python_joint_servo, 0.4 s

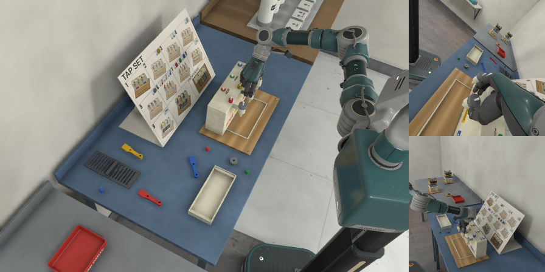R joints 81 98 -104 76 136 -74 -105, 319 -547 980, 0 0 -100, 37 93 0, 38, tips 15 20 124, 24 73 125, 6 74 125, -10 41 65, -21 39 58. Torso joints 795. Base. Camera 469 510 2042, 1 -60 -80, -99 -11 7
arm.servo_j([1.419, 1.717, -1.817, 1.325, 2.366, -1.292, -1.834])
arm.gripper.move(0.038)
arm.move_thumb(0.015, 0.020, 0.124)
arm.move_index(0.024, 0.073, 0.125)
arm.move_middle(0.006, 0.074, 0.125)
arm.move_ring(-0.010, 0.041, 0.065)
arm.move_little(-0.021, 0.039, 0.058)
torso.move(0.795)
base.move(0.000, 0.000, 0.000)

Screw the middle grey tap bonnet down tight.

arm.servo_j([1.403, 1.501, -1.785, 1.169, 2.132, -1.700, -2.433])
arm.move_index(0.024, 0.073, 0.126)
arm.move_ring(-0.010, 0.041, 0.066)
arm.move_little(-0.021, 0.040, 0.059)
torso.move(0.799)
